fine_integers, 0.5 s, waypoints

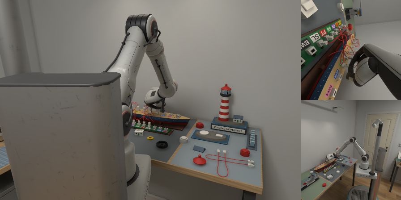R 790 -88 91, 69 -22 -69, 35 94 5, 0, tips 25 57 154, 27 75 156, 9 64 89, -15 60 80, -31 59 73. Base. Camera -491 -192 534, 95 11 -29, 11 -99 -2
79033,-8801,9082,4387,22893,-1189,0,2542,5677,15358,2720,7484,15620,924,6438,8923,-1456,5989,7985,-3102,5908,7260,0,0,0

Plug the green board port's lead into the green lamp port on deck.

78695,-8986,7915,4314,22937,-1279,0,2717,7283,14415,3004,5748,14555,926,6447,8921,-1487,6041,7948,-3034,5887,7310,6,-3,-3
